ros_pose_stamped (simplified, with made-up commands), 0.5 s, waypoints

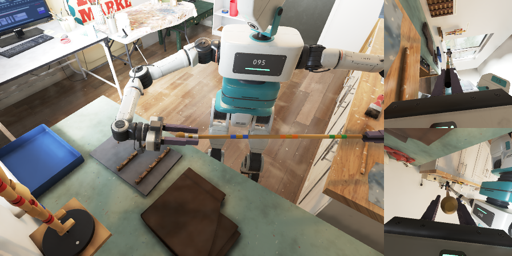R 479 -219 1043, -16 98 -14, -98 -17 -6, 48. L 373 408 1022, 18 -98 3, 0 3 100, 14. Base. Camera 971 -147 1612, -68 -11 -73, -15 99 -1
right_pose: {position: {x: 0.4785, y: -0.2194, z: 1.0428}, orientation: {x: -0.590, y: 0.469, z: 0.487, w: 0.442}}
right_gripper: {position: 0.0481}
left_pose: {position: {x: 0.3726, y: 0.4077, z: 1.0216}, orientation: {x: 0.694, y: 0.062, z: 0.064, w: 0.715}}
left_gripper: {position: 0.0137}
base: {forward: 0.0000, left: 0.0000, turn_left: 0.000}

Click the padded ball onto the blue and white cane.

right_pose: {position: {x: 0.4688, y: -0.1619, z: 1.0410}, orientation: {x: -0.564, y: 0.443, z: 0.520, w: 0.465}}
left_pose: {position: {x: 0.3717, y: 0.4070, z: 1.0231}, orientation: {x: 0.688, y: 0.061, z: 0.066, w: 0.720}}
left_gripper: {position: 0.0000}
base: {forward: 0.0003, left: -0.0001, turn_left: 0.000}
